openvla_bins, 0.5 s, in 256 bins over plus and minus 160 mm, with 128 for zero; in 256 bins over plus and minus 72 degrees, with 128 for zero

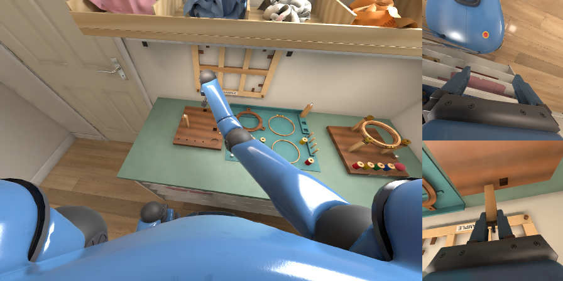R 2 -259 842, 8 6 100, -99 -12 8, 23. L -212 380 692, 0 55 84, -100 0 0, 94. Base. Camera 1525, 0 -55 -84

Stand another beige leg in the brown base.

99 127 135 128 128 128 33 128 128 128 128 128 128 255 128 128 128
